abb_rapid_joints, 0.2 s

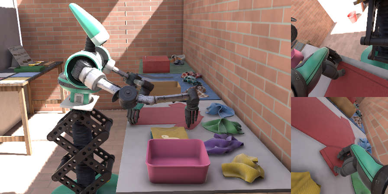R joints 67 26 -39 47 85 -85 -79, 619 -204 23, 0 4 -100, 8 100 4, 30, tips 15 24 125, 21 69 125, 4 70 125, -12 70 122, -28 72 109. L joints 64 12 -75 96 88 -76 -54, 310 -131 20, -3 -2 -100, 64 77 -3, 30, tips 15 -25 124, 21 -69 125, 4 -70 126, -12 -70 122, -28 -72 109. Torso joints 222. Base. Camera 386 -1720 600, 0 96 -27, 100 0 -2
T_ROB_R: MoveAbsJ [67.0,26.4,-39.5,47.2,84.6,-85.1,-79.1], vmax, fine, tool0;
T_ROB_R: g_MoveTo 30.2;
T_ROB_R: Set_thumb [15.1,24.1,124.5];
T_ROB_R: Set_index [21.0,69.2,125.4];
T_ROB_R: Set_middle [4.1,69.5,125.2];
T_ROB_R: Set_ring [-12.4,69.7,121.8];
T_ROB_R: Set_little [-27.7,71.9,109.3];
T_ROB_L: MoveAbsJ [63.8,12.3,-75.4,96.4,88.1,-75.5,-54.3], vmax, fine, tool0;
T_ROB_L: g_MoveTo 29.9;
T_ROB_L: Set_thumb [14.9,-24.5,124.4];
T_ROB_L: Set_index [20.9,-69.3,125.4];
T_ROB_L: Set_middle [4.2,-69.5,125.6];
T_ROB_L: Set_ring [-12.3,-70.0,121.7];
T_ROB_L: Set_little [-27.8,-71.7,109.3];
Set_torso [222.3];
Set_base [0.0,0.0,0.0];

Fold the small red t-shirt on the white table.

T_ROB_R: MoveAbsJ [66.9,26.2,-39.5,46.9,84.5,-84.9,-79.4], vmax, fine, tool0;
T_ROB_R: g_MoveTo 30.0;
T_ROB_R: Set_thumb [14.6,24.3,124.9];
T_ROB_R: Set_index [20.9,69.3,125.4];
T_ROB_R: Set_middle [4.1,69.5,125.7];
T_ROB_R: Set_ring [-12.4,69.6,121.8];
T_ROB_R: Set_little [-27.6,71.8,109.3];
T_ROB_L: MoveAbsJ [63.7,12.3,-75.5,96.4,88.0,-75.3,-54.4], vmax, fine, tool0;
T_ROB_L: g_MoveTo 29.5;
T_ROB_L: Set_thumb [14.9,-24.7,125.0];
T_ROB_L: Set_index [20.9,-69.5,125.4];
T_ROB_L: Set_middle [4.2,-69.5,125.7];
T_ROB_L: Set_ring [-12.4,-70.0,121.7];
T_ROB_L: Set_little [-27.8,-71.6,109.3];
Set_base [0.0,0.1,0.0];
